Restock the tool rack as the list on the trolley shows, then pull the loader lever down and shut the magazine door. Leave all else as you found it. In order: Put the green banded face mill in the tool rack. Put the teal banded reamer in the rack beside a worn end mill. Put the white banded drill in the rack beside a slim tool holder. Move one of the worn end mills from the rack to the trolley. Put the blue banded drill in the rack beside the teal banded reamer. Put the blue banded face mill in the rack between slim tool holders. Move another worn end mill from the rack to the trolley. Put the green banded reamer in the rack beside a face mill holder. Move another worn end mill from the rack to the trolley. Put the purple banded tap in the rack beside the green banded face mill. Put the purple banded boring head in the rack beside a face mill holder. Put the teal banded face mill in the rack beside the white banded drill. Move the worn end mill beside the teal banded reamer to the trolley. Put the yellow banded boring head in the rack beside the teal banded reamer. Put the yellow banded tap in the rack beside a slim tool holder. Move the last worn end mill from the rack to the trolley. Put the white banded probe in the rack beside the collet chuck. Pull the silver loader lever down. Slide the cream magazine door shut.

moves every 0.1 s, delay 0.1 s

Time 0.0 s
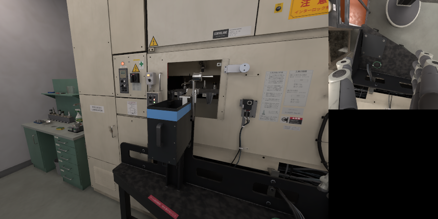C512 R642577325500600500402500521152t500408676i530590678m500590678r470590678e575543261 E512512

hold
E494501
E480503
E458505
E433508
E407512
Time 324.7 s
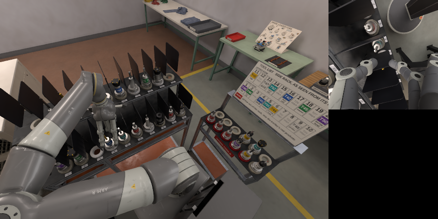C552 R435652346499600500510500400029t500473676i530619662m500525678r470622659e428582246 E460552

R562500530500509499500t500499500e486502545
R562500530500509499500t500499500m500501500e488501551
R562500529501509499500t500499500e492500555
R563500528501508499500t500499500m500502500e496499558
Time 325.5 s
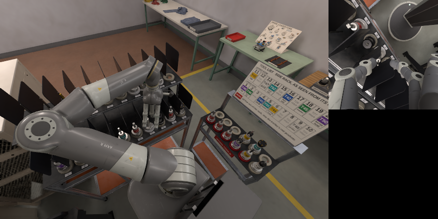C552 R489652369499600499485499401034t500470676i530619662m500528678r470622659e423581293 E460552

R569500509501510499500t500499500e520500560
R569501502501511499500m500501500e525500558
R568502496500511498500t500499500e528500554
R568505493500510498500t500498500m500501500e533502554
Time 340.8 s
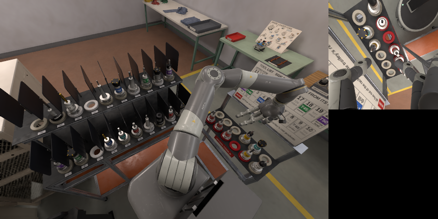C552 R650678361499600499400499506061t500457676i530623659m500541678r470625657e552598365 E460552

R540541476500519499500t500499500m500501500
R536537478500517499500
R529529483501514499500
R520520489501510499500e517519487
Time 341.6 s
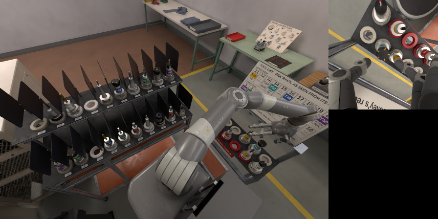C552 R673701347499600500410499543063t500456676i530623659m500542678r470625657e577614350 E460552

hold
R500505500
R500513500
R500525500
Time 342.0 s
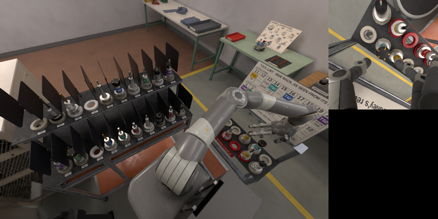C552 R673702347500600500410500543063t500456676i530623659m500542678r470625657e577614351 E460552

R500538501
R500539501
R500530500
R500517499t500509500i500502498m500491500
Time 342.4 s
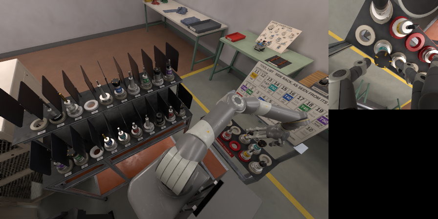C552 R673716347499600500410500543063t500456676i530623659m500542678r470625657e578622350 E460552

R499508499t500512500m500488500
Rt500512500m500488500
hold
Rt500506498i500501499m500489497r500498502
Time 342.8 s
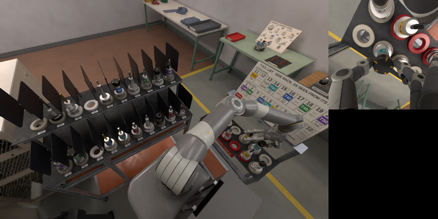C552 R673721347500600500410500543046t500464676i530622659m500534679r470625657e578625349 E460552

Rt500516495i500498501m500474491r500494505
Rt500526491i500495504m500460483r500493506
Rt500526490i500493506m500461483r500493506
R500499500t500528490i500494504m500459482r500492506
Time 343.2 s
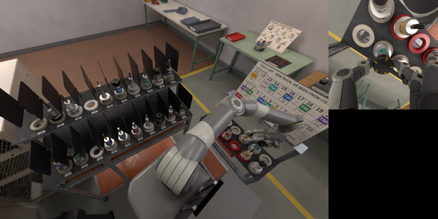C552 R673721347500600500410500543043t500465676i530615665m500532678r470619662e578625349 E460552

Ri500495503m500459483r500492506
Ri500496503r500492506
Ri500493504r500492505
hold
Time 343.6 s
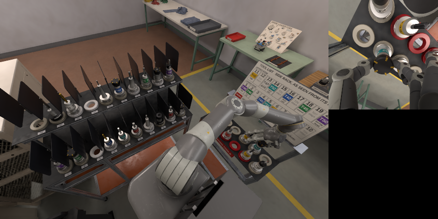C552 R673721347500600500410500543043t500466676i530610669m500532678r470611668e578625349 E460552

R500498501i500497502r500497502
Ri500496502r500496502
hold
R499497501i500498501r500498501
Ri500497501r500497501
hold
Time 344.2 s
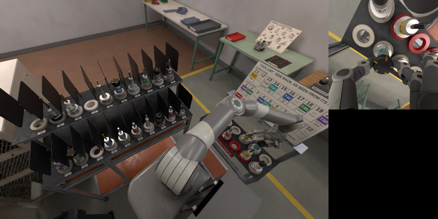C552 R673721347500600500410500543043t500466676i530601674m500532678r470602673e578625349 E460552

R500495500i500497501r500496502
R500492500i500496502r500496502
R500486500
R500477499
R499465499i500498501m500458482r500498501
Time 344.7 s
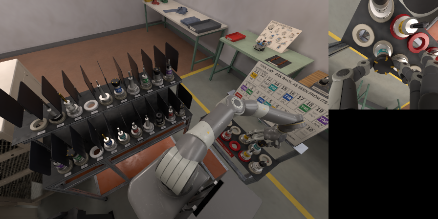C552 R673720347499600500410500543043t500466676i530596676m500532678r470597675e578624349 E460552

R499451499e494474505
R499440500e494469504
R500435500
R500432499
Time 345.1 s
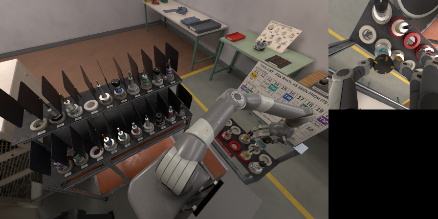C552 R673703347500600500410500543043t500466676i530595677m500532678r470596676e576615351 E460552

R500430499
R499430499
R498433499
R493441496500499500500
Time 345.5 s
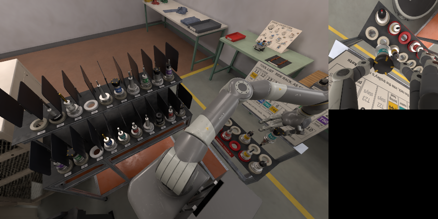C552 R673675347500600500410500543043t500466676i530595677m500532678r470596676e574598350 E460552

R487451492500498500500e488477502
R476462486500494500500e479481510
R465471482500489500500e471479514
R456475478500487501500e464478515
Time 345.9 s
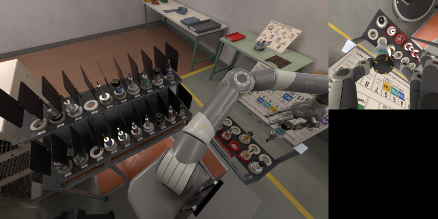C552 R668655344501600500408501539043t500466676i530595677m500532678r470596676e568588351 E460552

R451476476499486501500e461479515
R446476478499484501500e457480515
R442474483499483501500e453481514
R439473489499483501500e449482512
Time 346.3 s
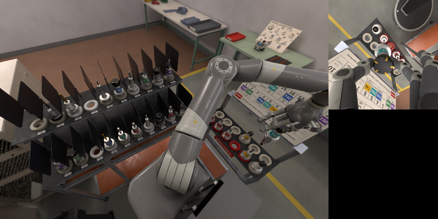C552 R647647334501600501402501518043t500466676i530595677m500532678r470596676e551579358 E460552

R439473495499483501500e446483510
R441475501499484501500e446486507
R445476506499485501500e447488503
R454479508499487501500e454490500
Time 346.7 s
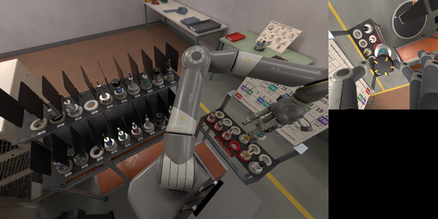C552 R621637332501600501400501493043t500466676i530595677m500532678r470596676e527573363 E460552

R463482509500490501500
R475486508500493501500
R484490505499495501500
R493493503
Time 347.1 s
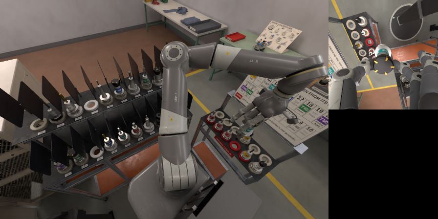C552 R605631336501600501403501477043t500466676i530595677m500532678r470596676e510570363 E460552

hold
hold
R500495499
hold
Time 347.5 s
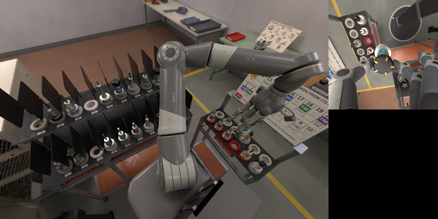C552 R603631336500600500403500475043t500466676i530595677m500532678r470596676e508570363 E460552

hold
hold
R499496499
hold
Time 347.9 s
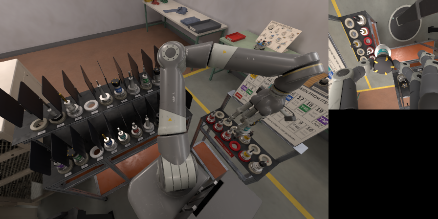C552 R603631336500600500403500475043t500466676i530595677m500532678r470596676e508570363 E460552

hold
hold
R494492501500498500500
R486490504500496500500
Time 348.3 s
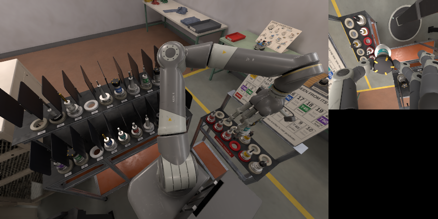C552 R603631336500600500403500475043t500466676i530595677m500532678r470596676e508570363 E460552

R475487508500493500500
R465483512500491500500
R456479515500489500500e454498491
R448477518500486500500e447500486
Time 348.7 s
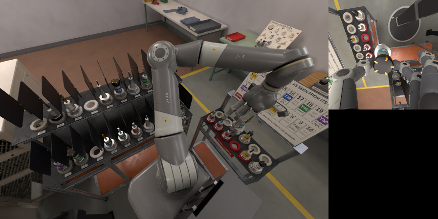C552 R593627340500600500406500466043t500466676i530595677m500532678r470596676e497569361 E460552

R443476520500484501500e442496478
R441475520500484501500
R441474520500484501500
R441474521500484501500
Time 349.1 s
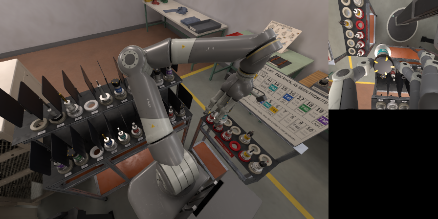C552 R569619349501600500416501446043t500466676i530595677m500532678r470596676e472569353 E460552

R440474521500485501500e454496460
R440475521500486502500e459496459
R440476521500486502500e465492455
R441477521500485501500e470491453
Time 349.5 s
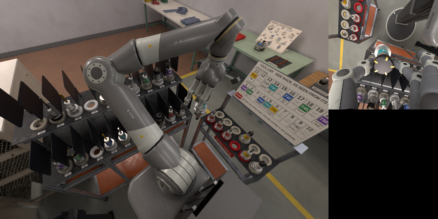C552 R543610358501600500430501428043t500466676i530595677m500532678r470596676e450569336 E460552

R440479521500484501500e475492454
R439483522500482502500e480492456
R438488520500479502500e483493458
R437492517500477501500e485496460
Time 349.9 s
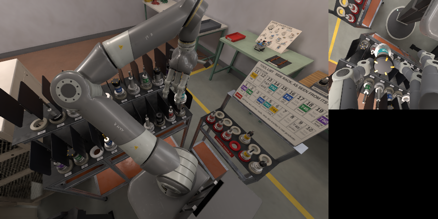C552 R517603367501600500450500413043t500466676i530595677m500532678r470596676e438567317 E460552

R435494509500478501500e486498458
R434495501500481501500e487499455
R434495495500484501500e490498454
R434495491500486501500e494497455
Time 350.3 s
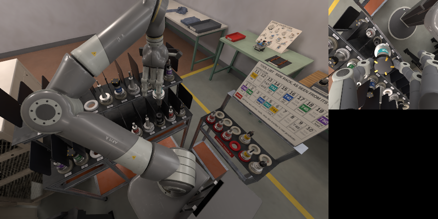C552 R489602372501600500479500402043t500466676i530595677m500532678r470596676e431568299 E460552

R434495489500486501500e497497457
R435495488500485501500e500497461
R435495487500485502500e503495465
R435495487499484501500e504495470
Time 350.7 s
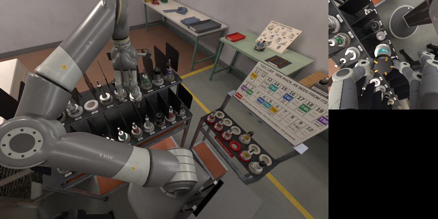C552 R460602368501600501501501400043t500466676i530595677m500532678r470596676e428569281 E460552

R435495487499483501500e505494475
R435495488500484501500e506494480
R435495488500484501500e505495486
R435495490500483501500e504495495
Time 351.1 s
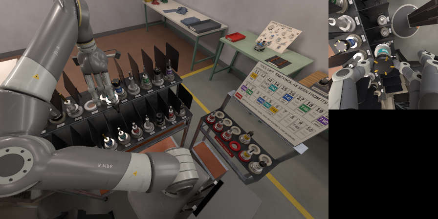C552 R431602362501600500525500403043t500466676i530595677m500532678r470596676e429568269 E460552

R438495500500484502500e503494508
R443495512500486502500e501495523
R452495526499492502500e502495538
R461495536e503497548
